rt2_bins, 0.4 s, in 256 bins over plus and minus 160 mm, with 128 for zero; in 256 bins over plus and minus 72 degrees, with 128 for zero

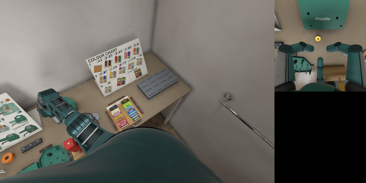R 308 526 98, 0 -4 -100, 22 -98 4, 38, tips 0 -27 137, 23 14 136, -23 14 136. Base. Head 9 57. Camera 98 12 831, 53 8 -84, 15 -99 0

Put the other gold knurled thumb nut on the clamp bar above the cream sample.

0 125 132 129 128 127 133 190 128 128 128 128 128 128 128 128 128 128 128 128 128 128
